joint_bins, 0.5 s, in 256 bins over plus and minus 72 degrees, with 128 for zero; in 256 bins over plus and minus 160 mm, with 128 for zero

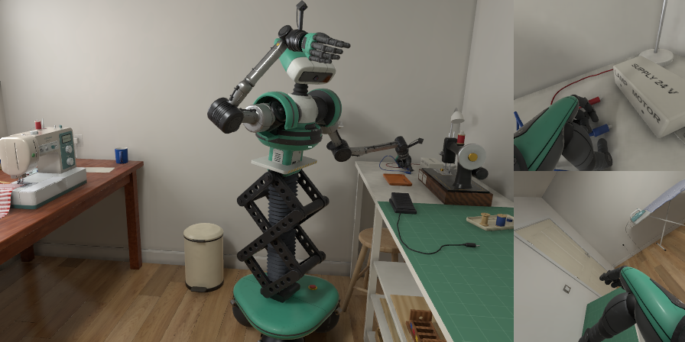R joints 38 91 28 120 63 -86 127, 425 -420 621, 94 27 -20, 26 -96 -9, 96, tips 15 -12 123, 21 106 124, 4 106 125, -13 107 122, -28 104 102. L joints 7 34 39 78 -8 -75 89, 337 756 4, 33 19 -92, 49 -87 -1, 18, tips 17 -23 106, 17 -70 108, 6 -43 70, -10 -42 60, -22 -39 54. Torso joints 253. Base. Camera 949 -1546 555, -57 78 -25, 80 59 1

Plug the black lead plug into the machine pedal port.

128 128 128 128 128 128 128 255 128 128 128 128 128 128 128 128 128 128 128 128 128 128 128 118 127 141 159 134 105 117 49 128 128 128 128 128 128 128 127 130 128 130 131 128 129 129 128 128 128 128
